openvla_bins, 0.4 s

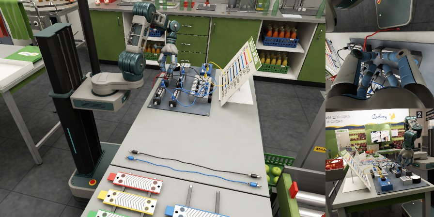R 25 -239 1411, -14 99 9, 85 8 52, 32, tips 0 -26 158, 25 0 158, 0 25 158, -26 0 158. Base. Camera 1584, -1 -81 -59

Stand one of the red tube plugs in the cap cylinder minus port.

129 104 124 160 165 140 57 128 128 128 128 128 128 128 128 128 128 128 128 128 128 128
